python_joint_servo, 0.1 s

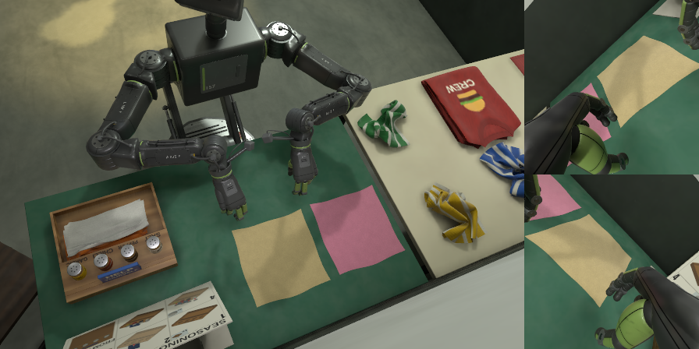R joints 94 41 -82 109 65 -82 61, 514 -119 107, -2 -1 -100, 99 13 -2, 50, tips 15 14 125, 24 79 126, 6 79 125, -10 40 66, -22 39 59. L joints 88 34 -73 109 60 -91 64, 508 91 110, -2 0 -100, -99 11 2, 50, tips 15 -15 125, 24 -79 126, 6 -79 125, -10 -40 67, -21 -39 59. Torso joints 278. Base. Camera 901 -324 1216, -36 27 -89, 39 91 11
right.servo_j([1.648, 0.711, -1.434, 1.908, 1.137, -1.428, 1.072])
right.gripper.move(0.050)
right.move_thumb(0.015, 0.014, 0.125)
right.move_index(0.024, 0.079, 0.126)
right.move_middle(0.006, 0.079, 0.125)
right.move_ring(-0.010, 0.040, 0.066)
right.move_little(-0.022, 0.039, 0.059)
left.servo_j([1.527, 0.594, -1.276, 1.903, 1.040, -1.583, 1.115])
left.gripper.move(0.050)
left.move_thumb(0.015, -0.015, 0.125)
left.move_index(0.024, -0.079, 0.126)
left.move_middle(0.006, -0.079, 0.125)
left.move_ring(-0.010, -0.040, 0.067)
left.move_little(-0.021, -0.039, 0.059)
torso.move(0.278)
base.move(0.000, 0.000, 0.000)

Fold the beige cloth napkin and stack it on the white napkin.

right.servo_j([1.647, 0.713, -1.434, 1.910, 1.137, -1.427, 1.071])
right.move_thumb(0.015, 0.015, 0.125)
right.move_middle(0.006, 0.079, 0.126)
right.move_ring(-0.009, 0.040, 0.066)
right.move_little(-0.021, 0.039, 0.059)
left.servo_j([1.528, 0.592, -1.277, 1.903, 1.039, -1.584, 1.116])
left.move_index(0.024, -0.080, 0.126)
base.move(0.002, 0.009, 0.000)
